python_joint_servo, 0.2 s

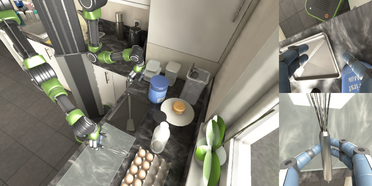R joints -28 37 40 26 -85 54, 606 85 32, 28 -2 -96, 80 -54 25, 16, tips 0 -17 145, 12 16 146, -12 16 146. L joints 46 -16 131 -23 -104 -127, 249 413 152, 4 -28 -96, -31 91 -28, 70, tips 0 44 146, 12 -42 147, -12 -43 147. Torso joints 816. Camera 985 186 873, -63 23 -75, 30 95 4
right.servo_j([-0.482, 0.654, 0.704, 0.449, -1.491, 0.946])
right.gripper.move(0.016)
right.move_thumb(0.000, -0.017, 0.145)
right.move_index(0.012, 0.016, 0.146)
right.move_middle(-0.012, 0.016, 0.146)
left.servo_j([0.811, -0.274, 2.280, -0.398, -1.822, -2.216])
left.gripper.move(0.070)
left.move_thumb(0.000, 0.044, 0.146)
left.move_index(0.012, -0.042, 0.147)
left.move_middle(-0.012, -0.043, 0.147)
torso.move(0.816)

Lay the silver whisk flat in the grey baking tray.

right.servo_j([-0.482, 0.618, 0.846, 0.447, -1.585, 0.991])
right.gripper.move(0.001)
right.move_thumb(0.000, -0.009, 0.142)
right.move_index(0.012, 0.009, 0.144)
right.move_middle(-0.012, 0.009, 0.144)
left.move_thumb(0.000, 0.045, 0.146)
left.move_index(0.012, -0.043, 0.147)
